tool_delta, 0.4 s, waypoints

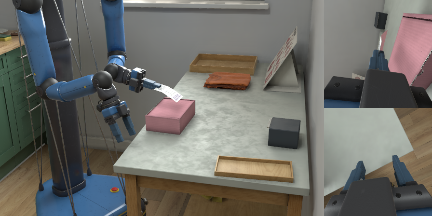R -154 697 1502, 36 90 -25, -56 0 -83, 62. L -35 602 1785, 90 21 -38, -19 98 8, 0. Base. Camera 1530, -1 37 93, 100 3 0

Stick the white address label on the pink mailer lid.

R501500501500500500500 L500500501500500500499 B496497526
